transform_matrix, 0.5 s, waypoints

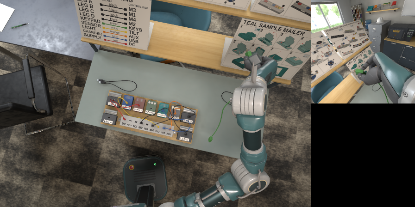R 593 -502 1535, 69 4 -72, 9 -100 4, 1, tips 17 36 124, 16 58 125, 6 45 62, -10 43 55, -22 42 51. Base. Camera 381 -163 2155, 16 -1 -99, -13 -99 -1
matrix: 0.714 0.089 0.695 0.593 0.088 -0.995 0.037 -0.502 0.695 0.035 -0.719 1.535; gripper: 0.001; thumb: 0.017 0.036 0.124; index: 0.016 0.058 0.125; middle: 0.006 0.045 0.062; ring: -0.010 0.043 0.055; little: -0.022 0.042 0.051
base: 0.000 0.000 0.000

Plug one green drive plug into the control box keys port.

matrix: 0.714 0.089 0.694 0.594 0.088 -0.995 0.037 -0.503 0.694 0.035 -0.719 1.534; gripper: 0.000; thumb: 0.017 0.048 0.120; index: 0.018 0.045 0.121; middle: 0.006 0.045 0.063; ring: -0.010 0.044 0.055
base: -0.013 -0.028 0.199
